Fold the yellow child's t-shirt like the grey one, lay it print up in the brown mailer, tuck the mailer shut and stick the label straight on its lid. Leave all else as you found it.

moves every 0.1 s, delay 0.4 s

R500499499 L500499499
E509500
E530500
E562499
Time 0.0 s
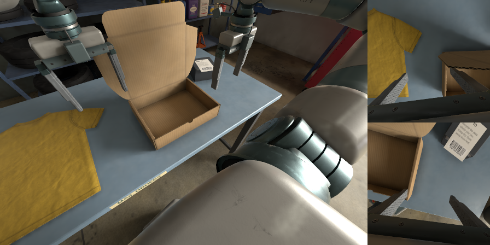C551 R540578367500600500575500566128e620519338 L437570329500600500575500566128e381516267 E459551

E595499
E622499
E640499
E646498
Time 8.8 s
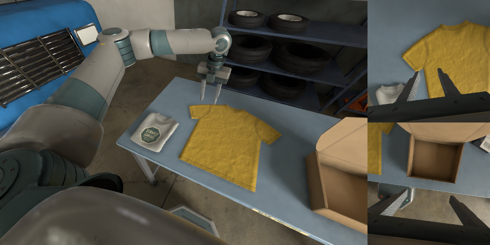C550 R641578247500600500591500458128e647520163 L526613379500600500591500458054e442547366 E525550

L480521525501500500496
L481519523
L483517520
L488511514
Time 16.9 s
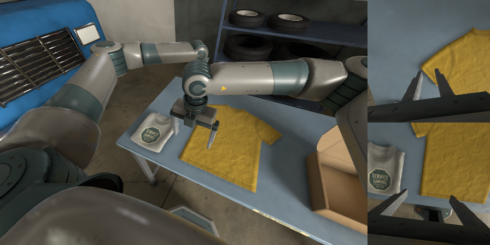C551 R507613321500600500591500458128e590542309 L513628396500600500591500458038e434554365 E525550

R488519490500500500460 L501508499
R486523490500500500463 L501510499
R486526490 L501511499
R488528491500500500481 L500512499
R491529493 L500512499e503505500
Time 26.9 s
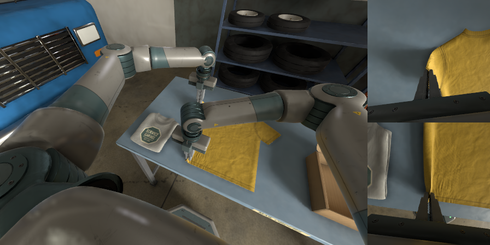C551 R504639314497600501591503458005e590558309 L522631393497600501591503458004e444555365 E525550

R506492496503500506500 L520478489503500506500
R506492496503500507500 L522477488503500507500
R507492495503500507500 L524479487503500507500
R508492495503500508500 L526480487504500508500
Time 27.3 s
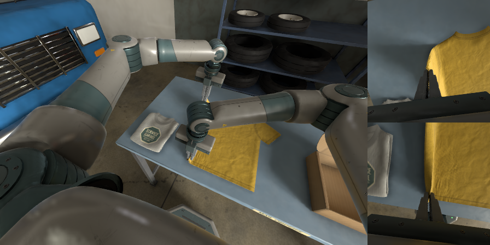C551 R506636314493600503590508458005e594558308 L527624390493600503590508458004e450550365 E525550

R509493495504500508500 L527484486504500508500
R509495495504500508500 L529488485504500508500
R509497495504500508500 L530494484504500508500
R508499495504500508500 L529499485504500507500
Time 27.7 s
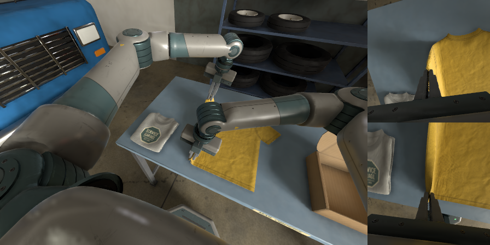C551 R508634313486599506590516458005e601558304 L534617387486599506589516458004e461545364 E525550

R506500496 L520501489503500505500e534499489
L511501494502500503500
R500500498500500501495
L499500499
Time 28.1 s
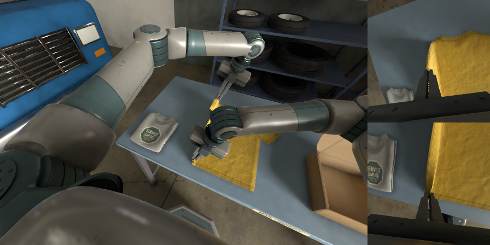C551 R511632311477597511588526459005e610560299 L543613383477597510588526459004e475542361 E525550

hold
hold
hold
hold
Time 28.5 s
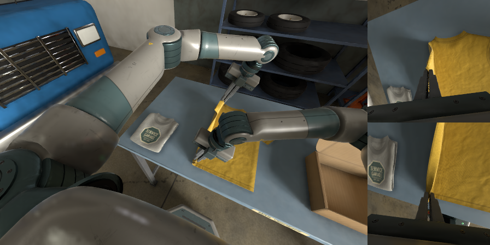C551 R512633311472595513586531460004e615563296 L548614380472595513586531460004e483542359 E525550

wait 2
R502500498502500502500 L508504495501500502500
R504502497503500505500 L517509491502500505500
R507504496503500507500 L523514488504500507500
R507505495503500508500 L524516487504500507500
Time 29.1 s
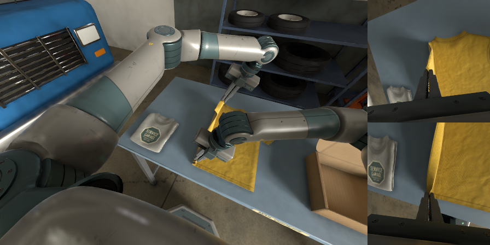C551 R512633311472595513586531460004e615563296 L548614380472595513586531460004e483542359 E525550

R507505495503500507500 L522518488504500507500
R505505496503500506500 L519519489503500506500
R504505497503500505500 L518518490503501506500
R504505497503500505500 L517518490503501505500
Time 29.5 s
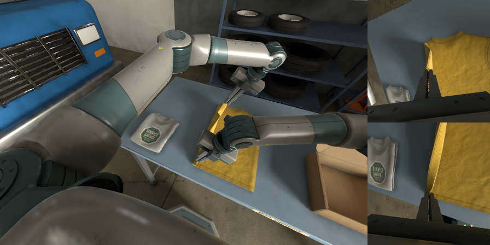C551 R514634310467593515584536461004e619566293 L554617378467593515584536461004e491544356 E525550

R505505497502500505500 L517519491503500504500
R504505497502500504500 L516519491503500503500
R504505497502500504500 L515520492502500503500
R502506497 L512521493
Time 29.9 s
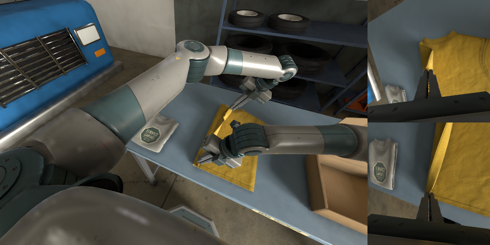C551 R516636309461590518582543462004e625571287 L560624375460590518581544462004e503549349 E525550

R502506498501500502500 L510521494501500502500
R501506498 L507521495
R501506499501500501500 L504520497
R500506499 L502518498
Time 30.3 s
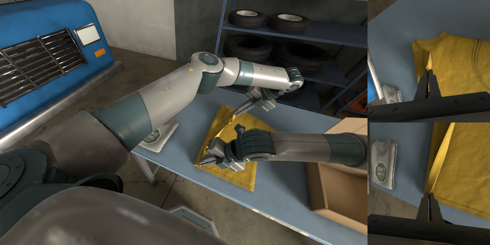C551 R517638308456588520579548463004e629574282 L566631372456587520579548463003e512555343 E525550

L500512498501501500500
L499506499
hold
L498500499500500500500
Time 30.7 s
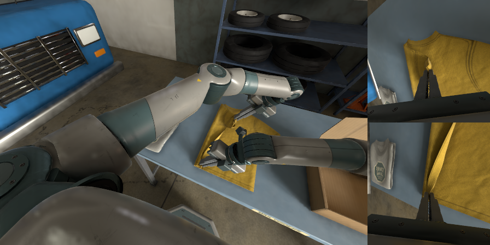C551 R518640308455587521579550463004e631578278 L569639371455587521579550464003e518561337 E525550

L499499499
hold
hold
hold
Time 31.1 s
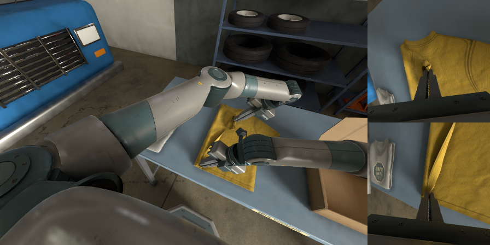C550 R518641308455587521578550463004e631578278 L569640371455587522578550463003e519563337 E525550

hold
hold
R497500500
hold
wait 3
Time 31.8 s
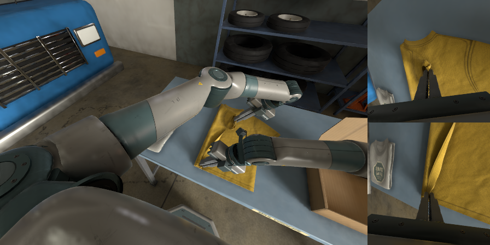C550 R518640308455587521578550463004e631578278 L569640371455587521578550463003e519563336 E525550

R499499500500500500516 L498498500500500500517
R499498500 L498497500
R499497500 L498496499e503497498
R500497499 L499496499
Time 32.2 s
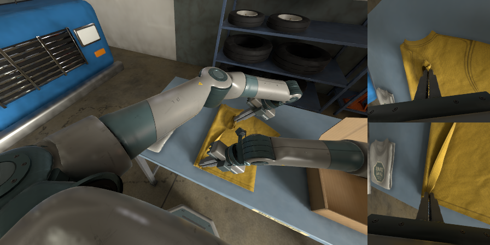C550 R518641308455587521578550463004e631578278 L569640371455587521578550463003e519563336 E525550

R505495496499500498500e502489501 L505495496499500498500
R512494493498500496503 L512494493498500496500
R517494491497500493500 L517493490497500493503
R518493490496500492500 L518492490497500492504
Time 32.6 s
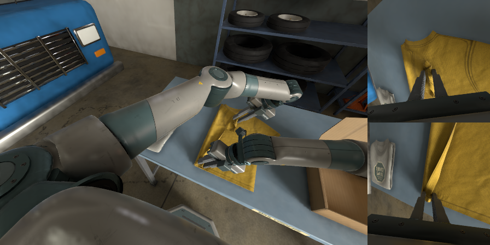C551 R518640308455587521578550463020e631578278 L569640371455586521578550463021e519562336 E525550

R517492491496500491500 L517491491496500491500
R515491492496500491504 L515491492496500491500
R514489492495500490500 L514489492495500490500
R514487492495500489500 L512488492495500489505
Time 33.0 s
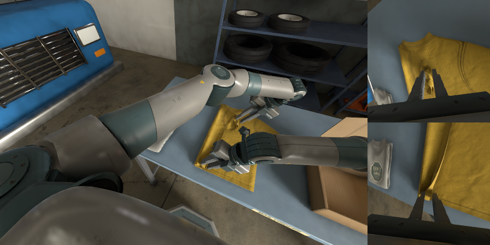C550 R522638306459589519581546462023e632574279 L574638369459589519581546462025e520560335 E525550

R514485493495500489500 L511485493495500489500
R513484495495500489504 L509483493495500489503
R513483497495499489500 L509482493495500489500
R514482499494500489500 L508480494495500489500
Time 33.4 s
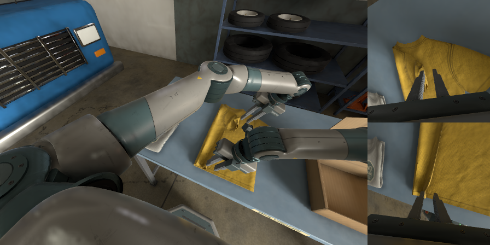C551 R528635303468594515585535460027e632567281 L579635366468594515585535460030e519558337 E525550

R514480500495500489500 L507480494495500489500e486490513
R513480501495500490504 L506479494495500490504
R513479502495500490500 L505480494495500490500
R512481503495500491500 L504480494495500491500
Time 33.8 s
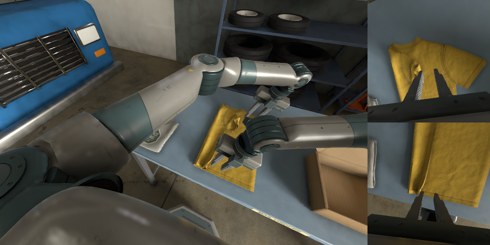C551 R533630302480598509589522459031e629557285 L583630364481598510588522459032e513555342 E525550

R510481504496500491500 L502481496496500492500
R508483504497500493500e490478505 L502482496496500493500
R505488502498500495500 L500487498
R502493501
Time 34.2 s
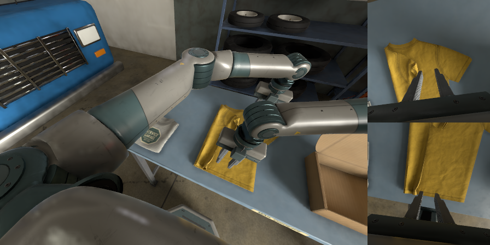C551 R538625303492600504590509458035e626548288 L586624362492600504590509458036e507553346 E525550

hold
hold
hold
hold
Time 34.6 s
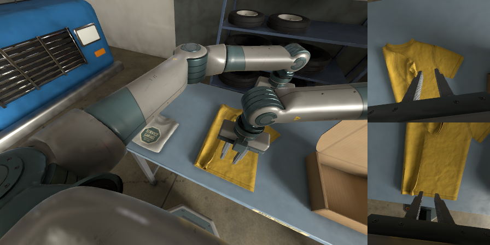C551 R541619304499600500591501458035e623540290 L587618361499600500591501458036e503550349 E525550

hold
R489500501500500500497 L488500504500500499497
R478501503500500500492 L476501510500500499492e478500513
R468503506 L465502515e467501519
R464505507500500499493 L460504517500500500493e464501518
R463509507 L459507518
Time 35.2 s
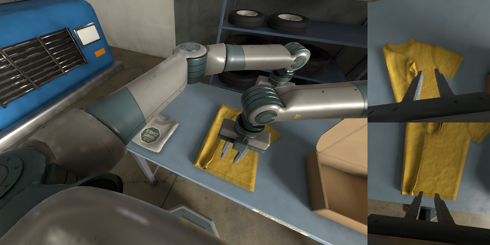C551 R541618304500600500591500458035e623539290 L587618361499600500591501458036e502550350 E525550

R464511507500500500493 L459509517500500500493
R466514506 L462512516
R469516505501500501495 L465514515500500500494
R473518504 L470517513
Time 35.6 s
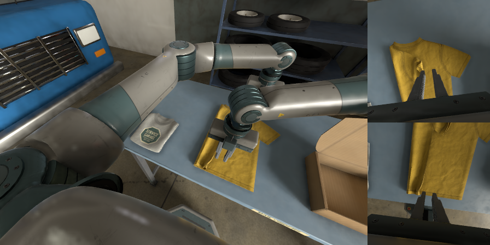C551 R533620306500600500591500458020e615540296 L578619365500600500591500458021e493551355 E525550

R479519503501500500495 L475519511500500501493
R485520502 L482520507
R491521501 L488521504
R495522500 L493522502e495512500
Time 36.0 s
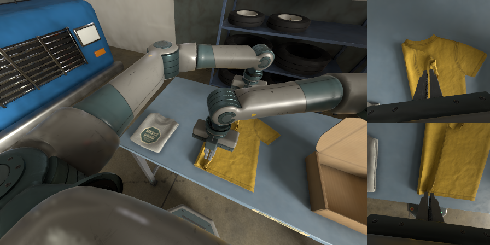C551 R521624308500600499591500458005e604544303 L565623371500600500591500458007e480553360 E525550

R498523499 L497524500e500511499
R499524499 L499525499
R501522499 L501524499
R503515497 L505517497
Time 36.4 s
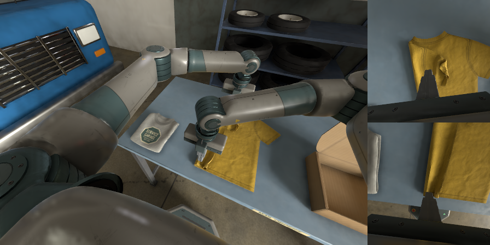C551 R515632309500600500591500458000e598550306 L558631374500600500591500457000e474558362 E525550

R507508496 L510509494
R510503494 L515503492
R513501493 L519500490
R515500492 L522499489
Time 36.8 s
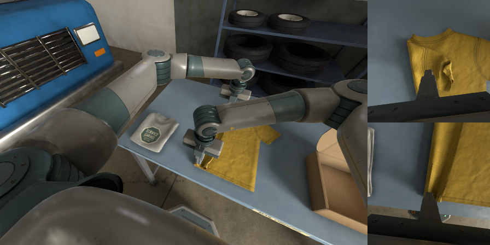C551 R515639309500600500591500458000e597555307 L557638375500600500591500458000e474560362 E525550

R516499491 L523499488
R517499491e519496491 L525499487
R517500491 L525499487
R518500491 L526499486
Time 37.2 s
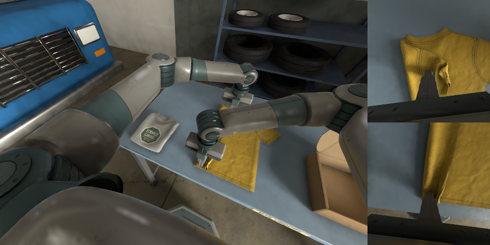C551 R518641308500600500591500458000e600556305 L562641373500600500591500458000e478562360 E525550

R517500491 L525500487500500499500
R516499491 L524500488
R515500492 L522500489
R513500493 L519499489
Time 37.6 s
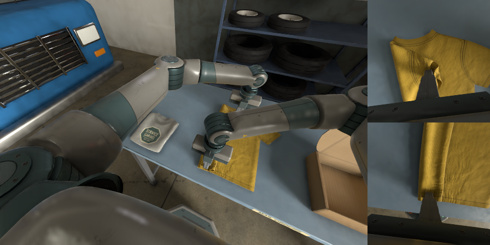C551 R523641305500600500591500458000e605555303 L570641369499600500591501458000e486563357 E525550

R512498493500500500517 L516498491500500500516e518497490
R511491494 L514491491e518495491
R512482493500500500525 L513482493500500500526e516491492
R514473493 L514473492e515487492
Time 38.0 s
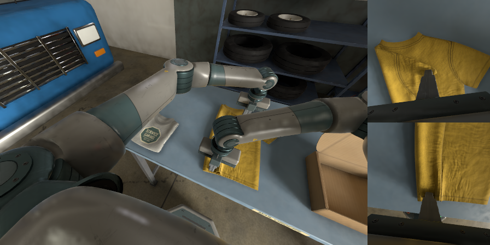C551 R529641302500600500591500458000e612555299 L579641365500600500591500458000e496564353 E525550

R517468492500500500507 L514468493501500500507e515483492
R519465493 L514465492e517481491
R520465495499500500504 L514464492500500500505e515480491
R519467497 L513466493
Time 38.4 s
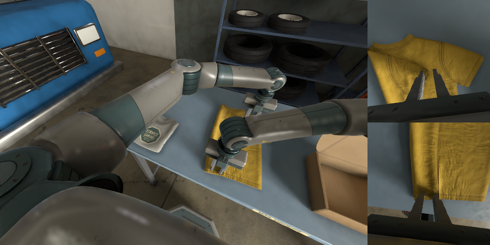C551 R533639301500600500591500458025e615553297 L583639362500600500591500457026e499562351 E525550

R516472498 L510471493
R510480499 L506479496
hold
R500497499500500499500
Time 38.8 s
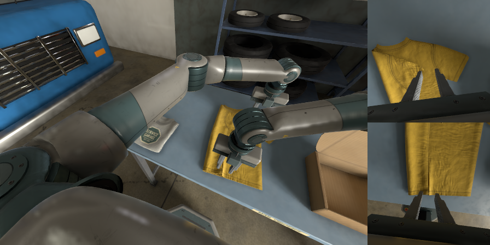C551 R539629299500600501591501458036e622544292 L588629361500600500591500458038e504556349 E525550

hold
L499499499
hold
hold
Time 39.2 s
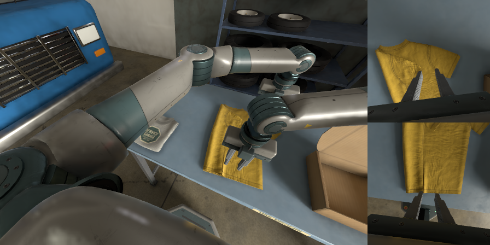C550 R543620299499600500591500458036e626538287 L591620359500600500591500458038e507550347 E525550

B500499500
B500490500
B500475500
R502499498 B500461500
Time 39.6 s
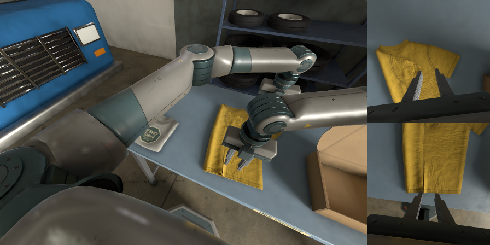C551 R544620299500600500591500458036e626538288 L591620359500600500591500458038e507550347 E525550

B500455500
B500457499
B500469499
B500487500
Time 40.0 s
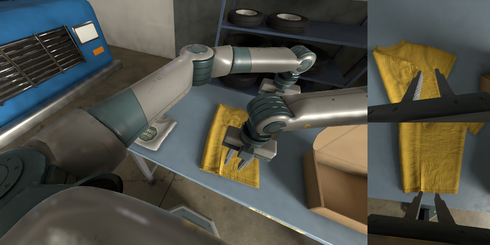C551 R544620298501600500591499458036e626538288 L592619359500600499591499458038e507550347 E525550

hold
hold
hold
hold
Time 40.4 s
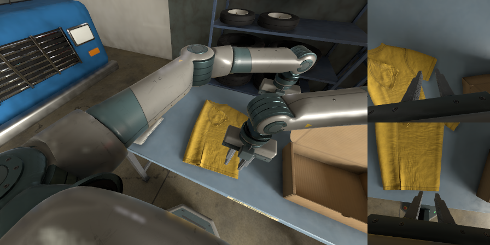C550 R543620299499600500591501458036e622538289 L590620359499600500591501458038e504550348 E525550

hold
hold
hold
hold
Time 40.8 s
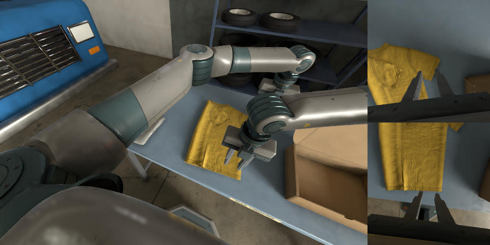C551 R544620298500600500591499458036e626538287 L591619359500600500591500458038e508550347 E525550

hold
hold
hold
R505505499500499500500 L502505500500499500500
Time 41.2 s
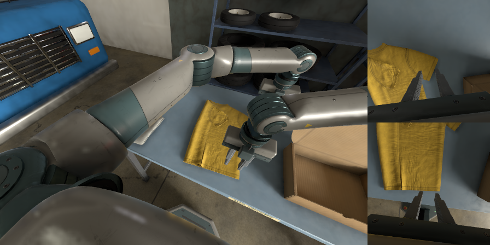C551 R544620299500600500591500458036e626538287 L591620359500600500591500458038e507550347 E525550

R510510498500497500497 L504511502500497500500
R515517497500496500500 L507518503500496500500
R516521497500496500497 L508522503500495500500
R514524498500495500500 L507525502501495499500
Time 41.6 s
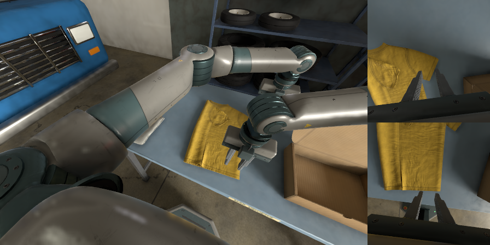C551 R544620299500600500591500458036e626538288 L591620359500600500591500458038e507550347 E525550

R510526498500495500500 L505526501501495499500
R506527499 L502526501501496499500
R502526500501498500500 L499525500
R500525499 L499524500
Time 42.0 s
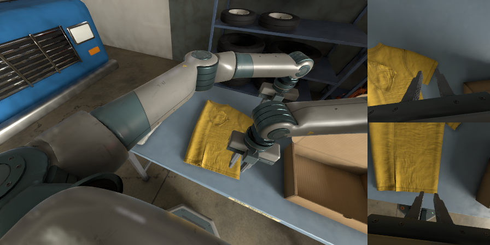C551 R549626298500600500592500462030e629542284 L594626360499600499592500462038e510554345 E525550

R499522499e498514501 L499521500
R499517499e498511501 L499516499
R499511500 L499511499
R499508500 L498507499
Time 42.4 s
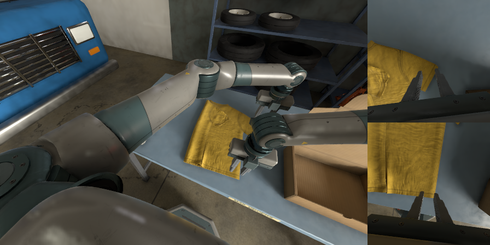C551 R551636298499600500594501466030e632551282 L595636361500600500594500466038e512561343 E525550

R499507499 L498506499
hold
hold
hold
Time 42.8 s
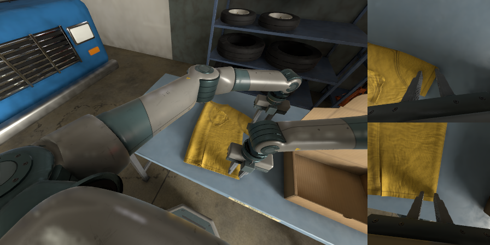C551 R551641298500600500594500466030e632553283 L595641361500600500594500466038e512563342 E525550

R497501500 L497501500
R496501501500500499490 L495501501500500500490
R494501501500500499490 L493500502
R494501502500500499493 L492500502500500500490
R494501502 L492500502
